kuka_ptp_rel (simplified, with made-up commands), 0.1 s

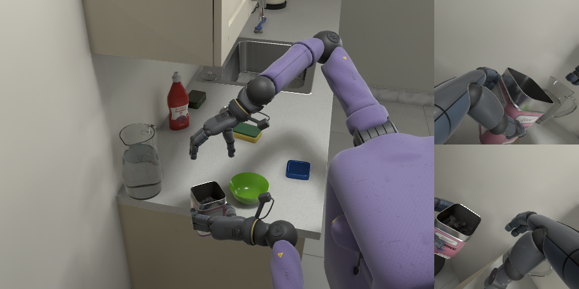R joints -14 120 34 125 82 -48 56, 487 -285 238, 17 5 -98, 97 15 18, 83, tips 17 -11 104, 26 92 106, 7 92 106. L joints 65 3 -76 104 -6 -67 144, 501 -170 145, 32 -90 -29, -94 -33 0, 67, tips 16 0 106, 26 -83 106, 7 -83 106. Torso joints 327. Camera 551 641 929, -7 -81 -58, -100 8 0

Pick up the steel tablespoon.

R: PTP_REL {A1 1.72, A2 -4.52, A3 -1.27, A4 0.05, A5 -1.03, A6 -3.53, A7 -1.92}
R: GRIP(82.3)
L: GRIP(52.8)
